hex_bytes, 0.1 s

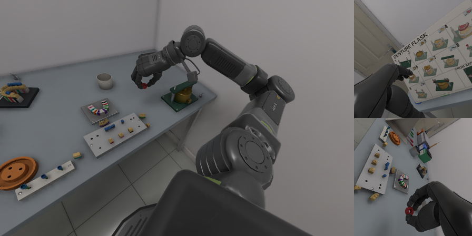R -54 315 410, -19 94 29, -93 -8 -36, 14, tips 14 32 124, 24 61 125, 6 61 125, -10 42 60, -22 40 54. L -433 231 -246, -30 94 18, 81 34 -48, 96, tips 15 12 123, 21 -106 124, 4 -106 125, -13 -107 122, -28 -104 102. Base. Head -60 43. Camera 1201, 16 75 64, 98 -21 0

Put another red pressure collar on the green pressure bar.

7E46B57B28238C47F3FEA8008008008008008008008008008008008008008008008008047FC800800800000800800800800800800800800800800800800800800800800800800800800
